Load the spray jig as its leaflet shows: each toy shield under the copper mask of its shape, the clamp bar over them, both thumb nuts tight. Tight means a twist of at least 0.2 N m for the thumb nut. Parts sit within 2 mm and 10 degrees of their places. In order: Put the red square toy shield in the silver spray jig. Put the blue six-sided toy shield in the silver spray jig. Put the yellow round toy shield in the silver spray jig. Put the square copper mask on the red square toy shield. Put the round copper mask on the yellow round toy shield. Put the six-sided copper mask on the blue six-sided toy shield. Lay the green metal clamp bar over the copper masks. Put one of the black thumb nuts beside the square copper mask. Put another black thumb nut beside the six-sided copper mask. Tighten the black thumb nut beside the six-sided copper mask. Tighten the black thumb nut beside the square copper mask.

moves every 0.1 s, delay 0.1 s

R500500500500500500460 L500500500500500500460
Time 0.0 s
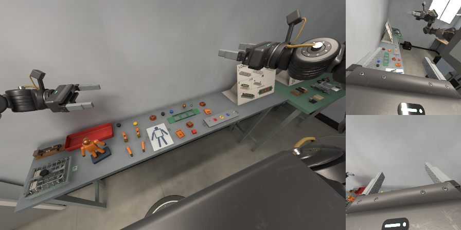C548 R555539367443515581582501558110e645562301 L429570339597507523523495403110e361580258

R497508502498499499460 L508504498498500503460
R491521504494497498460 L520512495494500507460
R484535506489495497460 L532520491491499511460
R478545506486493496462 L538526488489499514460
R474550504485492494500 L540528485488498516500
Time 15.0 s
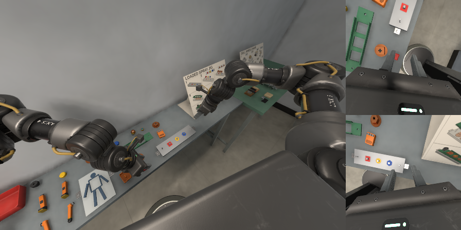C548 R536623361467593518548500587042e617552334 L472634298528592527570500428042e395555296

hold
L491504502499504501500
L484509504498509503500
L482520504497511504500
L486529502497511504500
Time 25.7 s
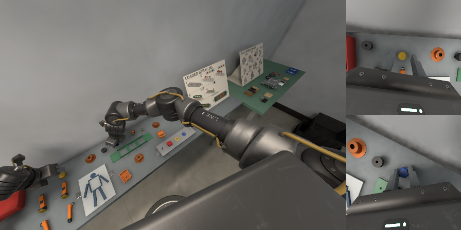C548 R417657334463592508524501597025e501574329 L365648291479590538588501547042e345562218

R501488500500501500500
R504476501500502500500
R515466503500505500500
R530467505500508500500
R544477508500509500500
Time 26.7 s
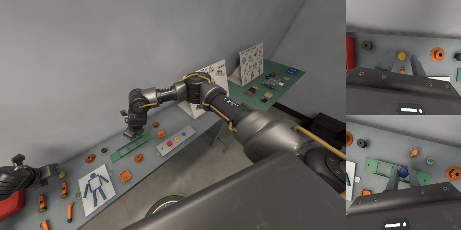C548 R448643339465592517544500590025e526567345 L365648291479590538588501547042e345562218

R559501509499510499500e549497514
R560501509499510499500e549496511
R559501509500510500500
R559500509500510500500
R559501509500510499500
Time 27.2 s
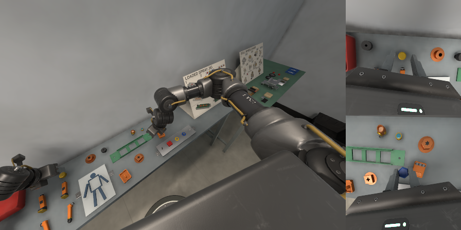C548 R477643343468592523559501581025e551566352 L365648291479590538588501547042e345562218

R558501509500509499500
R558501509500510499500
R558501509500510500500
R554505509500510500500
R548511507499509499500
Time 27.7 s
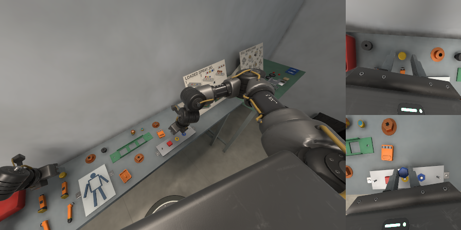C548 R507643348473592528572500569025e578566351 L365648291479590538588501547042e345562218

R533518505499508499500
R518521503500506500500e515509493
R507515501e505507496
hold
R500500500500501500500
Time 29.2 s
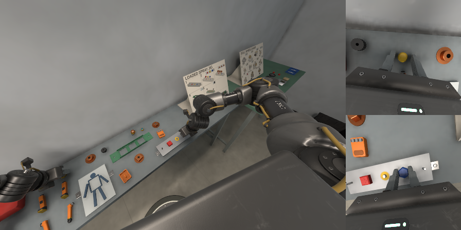C548 R519654350476592531579500561025e592572346 L365656292479590539588500547042e346566219

R500500500 L500500499500500500460
L501500500500500500463
hold
hold
hold
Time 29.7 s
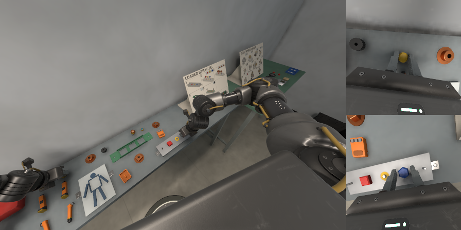C548 R519654350477592531580500561036e592572346 L365657292479590539588500547025e346566219

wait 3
R502488501500499500500 L501488500500501500500e498491499
R506476502500498500500 L503477501500503500500
R517466507499495499500 L515467505500507500500
R530464511498492498500 L529467510500510500500
R539467516497490497500 L544476516500512500500
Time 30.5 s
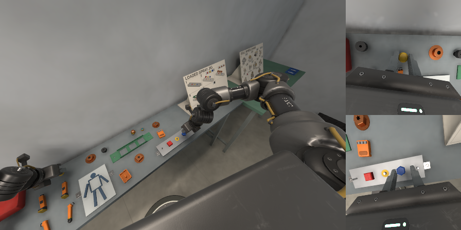C548 R523644352476593529577500564036e596566346 L369647293482590540591500541025e345562219

R541475517497490497510 L552489519500513500500
R536481516497490497500 L556498521500513500500e512500553
R526486511497491498500 L555500521500513500500e516501556
R514492506498494499500 L556500521500513500500e518502557
L556500519500513500500
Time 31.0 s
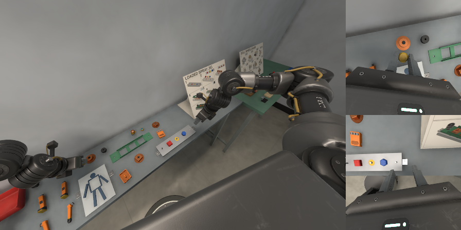C548 R540633359476595520565500576046e615556336 L395642302491590543598500520025e349561240

L557499520500513500500
L556500520500513500500
L557500520500513500500
L557500520500513500500e537500549
L556500519500512500500
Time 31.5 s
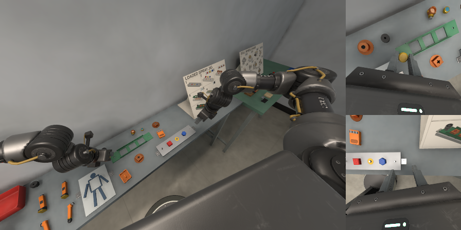C548 R541633359476595520564500577046e616556335 L424643312501590544600500497025e363563267

L556499520500512500500
L556499519500513499500
L556499519500513499500
L556500519500513500500
L556500519500513500500
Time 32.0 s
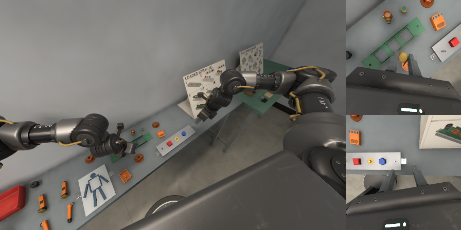C548 R541633359476595520564500577046e616556335 L452643322511590543597500475025e384565287

L556500519500513500500e541503523
L556499519501513499500e542500520
L556499519501513499500e543500518
L555499518500513500500e542502516
L556499519500513500500
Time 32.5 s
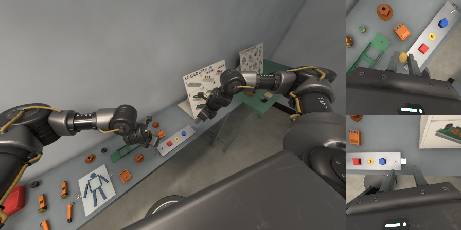C548 R541633359476595520564500577046e616556335 L481643332520590539589500454025e405566299

L555500519501513500500
L552504517501512499500
L545510515500512499500
L530517510500510500500
L516521506501508500500
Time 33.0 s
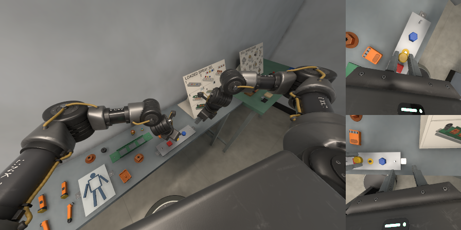C548 R540633359476595520564500577046e616556335 L506645341528590533577500436025e427568304

L505515502
hold
L499500499500501500500
hold
L500500500500500500500
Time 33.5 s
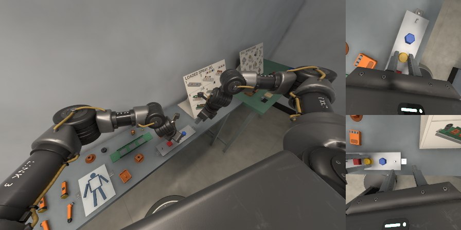C548 R541633359476595520564500577046e616556335 L509650341530590532573500431025e431572304

L500501500
L500502499
L499505498499500500500
L499508499
L500508500
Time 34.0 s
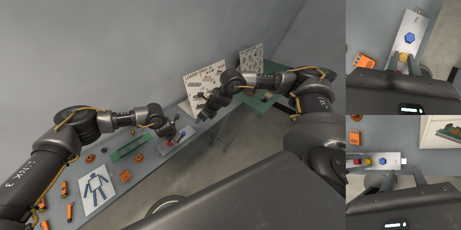C548 R541633359476595520564500577046e616556335 L509652341530590532573500432025e431572304

L500506500
L500503499500500500511
hold
hold
hold
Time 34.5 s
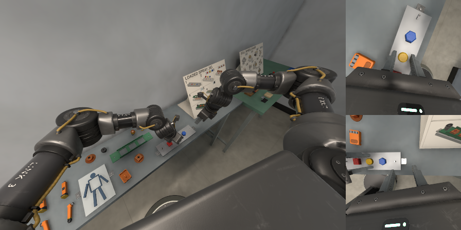C548 R540633359476595520564500577046e616556335 L509654341530590532573500432036e431574304

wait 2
L497489500500499500500
R499500499 L491479498500498500500
R491501495 L476475495501494500500
R480502489 L460479491500490500500
R466504482 L448487488500487500500
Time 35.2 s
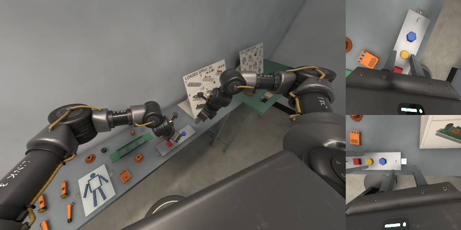C548 R539633358476595520564500577046e614556336 L505647340529590533575500434036e426570304

R457505477e457501524 L443495487500487500510
R452506474e447501526 L441500487500487500500
R451506474e441493526 L441501487499487500500
R451507473e437494523 L443501486499488500500
R451506473501500501500e432490517 L442500486500488501500
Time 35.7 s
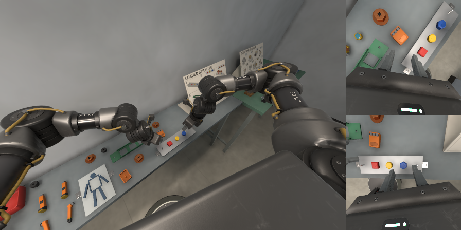C548 R519636347476595520564500577046e593557347 L477644334521590539588500453046e404568298

R451507472e430491514 L441500486500487501500
R452505473e430494506 L443499486500487500500
R451506472e427493501 L442500486500487500500
R452506473e428491497 L443501486500488500500
R451506473e431495491 L442501486499488500500
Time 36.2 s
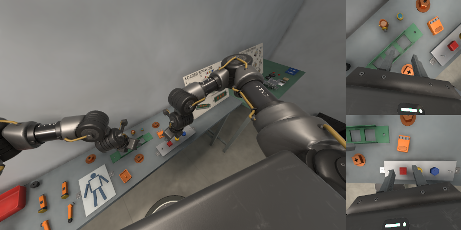C548 R494640334475595521564500577046e557553353 L448645327512590543596500473046e381567285

R452506473e437501487 L442500486499487500500
R451507472 L442500486500487501500
R452506474501500501500 L443499486500487501500
R455507475 L443500486500488500500e470495457
R459507477e454496477 L443500486500488500500e473493457
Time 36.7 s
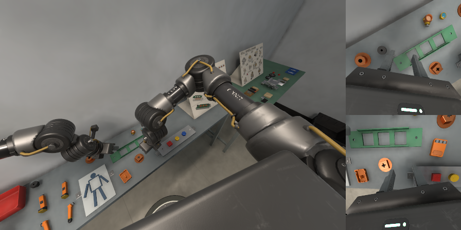C548 R469643320475594521564500577046e525554346 L418645320502590544600500496046e363565266

R469510482e463496481 L445501486500487500500
R479512488e476502487 L450502487500488500500
R491509494 L462506491500490500500
R497504499 L473509494500492501500
R500500501 L487507497500495501500
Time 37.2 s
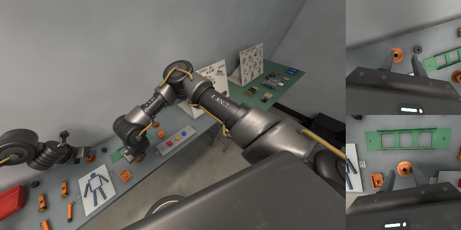C548 R455648313475594522564499577046e509554338 L393645314493590543599499516046e352563247

hold
hold
hold
R501507501500496501500
R501515501500494501500
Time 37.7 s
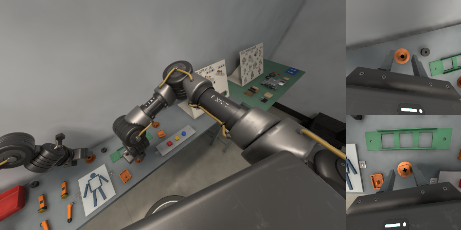C548 R455648313474594522564500577046e509554338 L389647313491590543598500520046e351564245

R501519501500494500500
R500517501500497500500
R500512501 L500500500
R500508500500500501460
R501504499500500500460 L500500500
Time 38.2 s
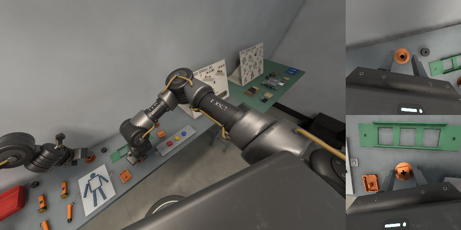C548 R455656313472594520559500581046e511561339 L389647313491590543598500520046e351564245

R501501500500500500460
R500500500500500500465
hold
hold
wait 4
R501488500
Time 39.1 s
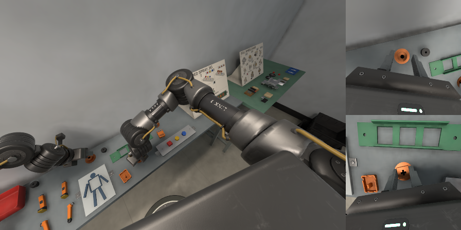C548 R455656313472594520559500581030e511562339 L389647313491590543598500520046e351564245

R504476501500502500500
R515467507500504500500
R529467514500507500500
R542477520500508500500
R551490525500509500500e540485519
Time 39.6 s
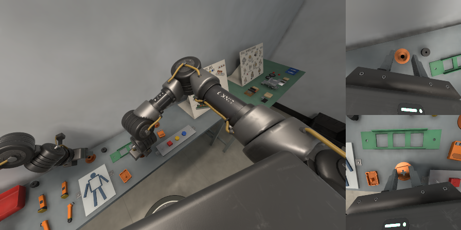C548 R463643317473594522564501577030e516553342 L389647313491590543598500520046e351564245

R555499527500509499500
R554500526500508499500
R551503524500508500500
R546506522500508500500
R535514516500507500500
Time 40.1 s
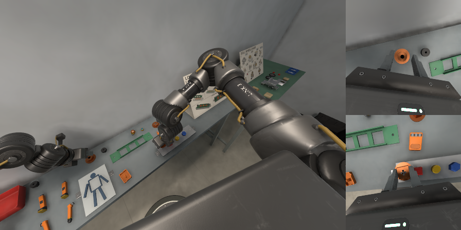C548 R489643329477594526575501566030e539549350 L389647313491590543598500520046e351564245

R521518510500506499500
R509513504
R502505501
hold
hold
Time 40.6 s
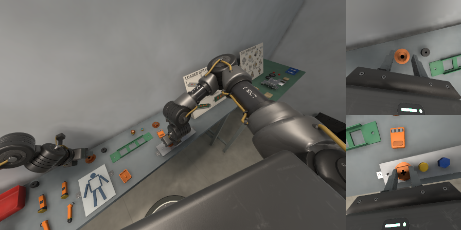C548 R497649333479594527579500561030e550554352 L389647313491590543598500520046e351564244

hold
R500501500500500501500 L501508500
R500503500 L501515500
R500506500 L501519499
R500508500 L501516500
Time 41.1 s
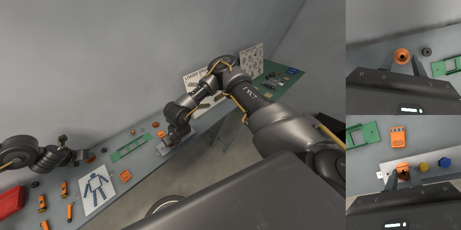C548 R497650333479594527579500561030e550555352 L389651313491590543598500520046e351566245

R501509500 L500513500
R501508500 L500508499500500500460
R500505500 L500504499500501500460
R500503499500501500510 L500501500500501500460
R500502499500500500508 L500500500
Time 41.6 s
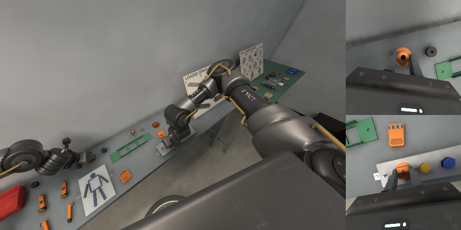C548 R497653333479594527579500561030e551559352 L389656313491590543598500520030e352570244

R500501500500500500500
hold
hold
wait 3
R500490502500501500500 L501490500
R501479507500502500500e501477502 L503478501500501500500
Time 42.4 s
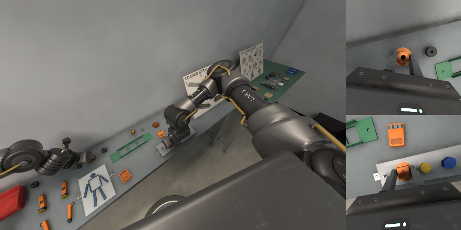C548 R497654333479594527579500561038e550559352 L389656313491590543598500519030e352570244

R501473521500504500500 L514467503500505500500
R503475535499507500500 L527466506500509500500
R503481547499509500500 L541476511500512500500
R504488553499509500508 L551489514500512500500e518495539
R504493556499509499500 L555498514500512500500e523498544
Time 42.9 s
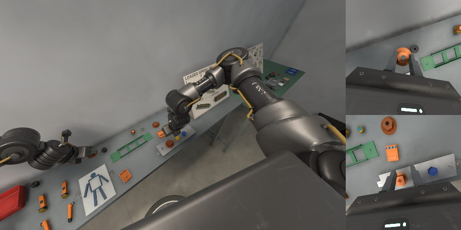C548 R498643346481594528584501554038e558549353 L399643315496590544600500509030e353563251

R504493557499509499500 L556500514500511500500
R503492555500510500500 L556500513500512500500
R503491554500510500500e500495500 L556499513500512500500
R503493551500509500500e495496500 L556499513500512499500
R503493547500509500500e492496500 L556499514500511499500
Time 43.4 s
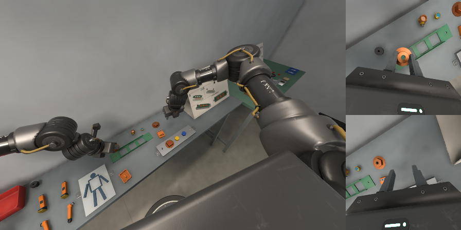C548 R500639374487595529592501539046e563547353 L427643322505590544599500488030e367563273

R503495539500509500500 L556500513500512500500
R502494530500509500500 L555499513500512500500
R501498515 L555500512500511500500
R500498505 L555499513500511500500
L556499513500512500500
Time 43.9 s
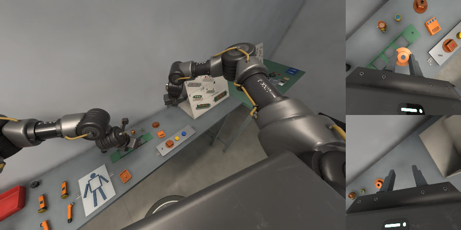C548 R501637391491595530597501525046e559546353 L455643328514590541595500468030e387565289

L556499513500512499500e542501521
L555499513500511499500e542499519
L554499513501511500500
L555499512501512500500
L555500512500512500500
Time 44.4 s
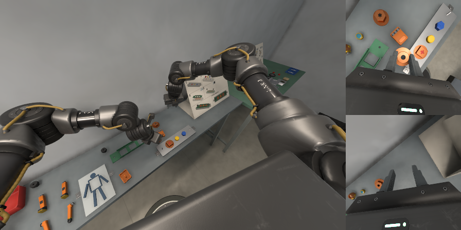C548 R501636391491595530597501525046e559546353 L483642335522590538587500450030e409565300

L551503511500511499500
L546506510501511499500
L532512507501510500500
L518516504500507500500
L507513502
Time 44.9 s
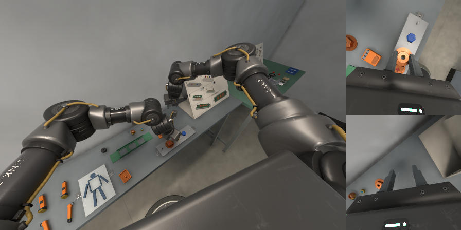C548 R501636391491595530597501525046e559546353 L507645340529590533575500434030e429568304

hold
hold
hold
L500499499500501500500
hold
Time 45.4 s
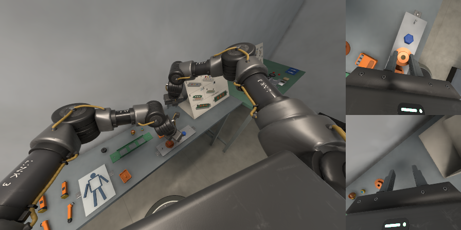C548 R501636391491595530597501525046e559546353 L509648341530590532573500432030e431570304

L500500500
hold
hold
R500500500 L499501500
L498503500501500500500
L498506500
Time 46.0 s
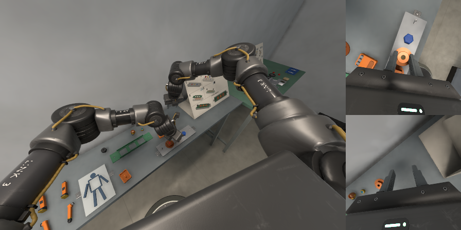C548 R501636391491595530597501525046e559546353 L509649341530590532573500431030e431570304

L499508499
L500509500
L500508500
L500506500
L500504499500500500510
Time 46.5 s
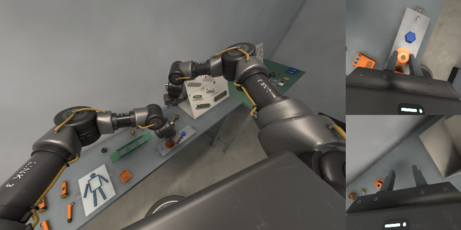C548 R501637391491595530597501525046e559546353 L509653341530590532573500431030e430573304

L500502499500500500508
hold
L500500500
hold
hold
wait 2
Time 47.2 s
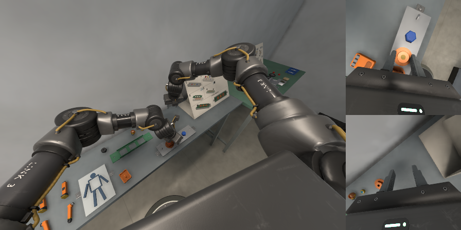C548 R501637391491595530597501525046e559546353 L509653341530590532573500431038e430574304

L498490500
L493481499
L480476497499501501500
L465480494498502502500
L453487492498503503500
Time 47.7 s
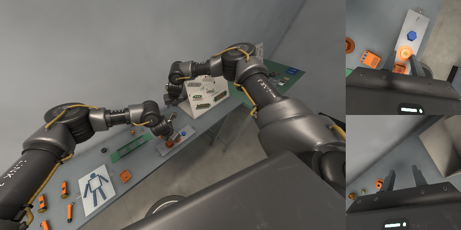C548 R501637391491595530597501525046e559546353 L503646340530590531572500431038e426570304

R498500499 L448495491498504502529
R492502494 L446500491498504502500
R484504488501500500500 L447501491497503502500
R475507481502500500500 L446501491497503503500
R468509475502500500500 L446500491497503503500
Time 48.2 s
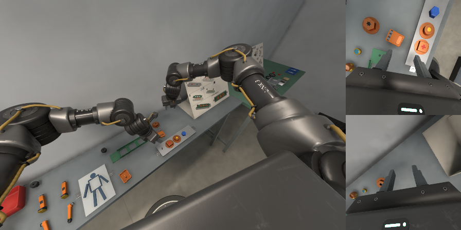C548 R497638388491595531597501525046e557546353 L478644336528592526568500427066e404565299

R463510471502501500500 L446500491498503502500e460489480
R462511470502500501500 L447501491498503502500e461491478
R463511472502500501500 L450502491498503502500
R469512476502500500500 L457504492498503502500
R476513482 L466508495498503502500
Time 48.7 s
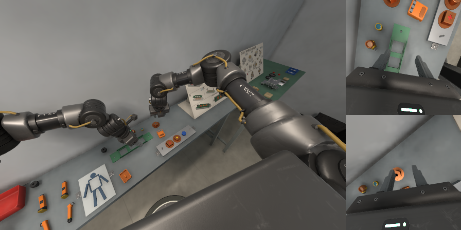C548 R479643375491593534597501525046e542551351 L452645331526594522564501423067e385561289

R485514488501500501500 L478511496498502502500
R493510494 L489509498
hold
hold
hold
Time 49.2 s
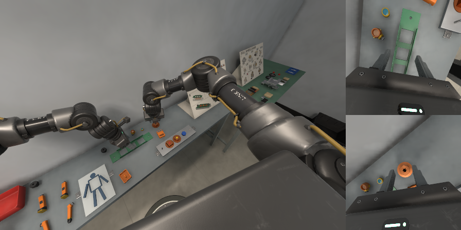C548 R473647370490593535597501525046e534555349 L443648330524595519562500421067e379562284

hold
hold
R500508501500500499500
R500515501
R500519500500500499500
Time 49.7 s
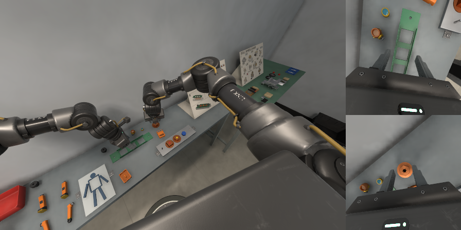C548 R473649371491593535597500525046e533556349 L443648330524595519562500421067e379562284

R501517501e496509498
R501513500
R500508500500500500460
R500504499500500500460
R500501499500500500460
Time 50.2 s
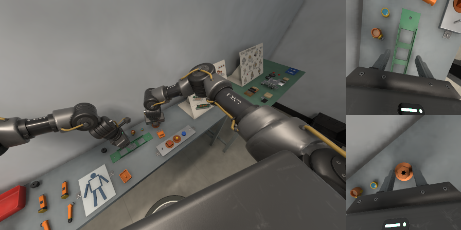C548 R473657371491593535597500525046e531561348 L443649330524595519562500421067e379562284

hold
R500500500500500500468
hold
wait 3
R501489500500499500500
R502478499500498500500
